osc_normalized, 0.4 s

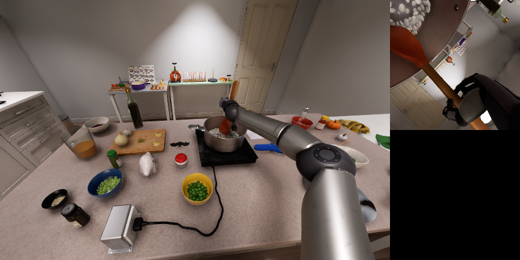R 760 -265 1180, 67 -72 -18, 73 68 -1, 7, tips 16 25 91, 15 52 91, 5 38 53, -8 37 47. Base. Head -6 35. Camera 140 -10 1465, 81 -8 -58, -10 -99 0

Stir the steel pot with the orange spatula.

[-0.308, -0.112, 0.001, 0.000, 0.000, 0.000, 1.00, 0.000, 0.000, 0.000, 0.000, 0.000, 0.000, 0.000, 0.000, 0.000, 0.000, 0.000, 0.000, 0.000, 0.000, 0.000, 0.000, 0.000]
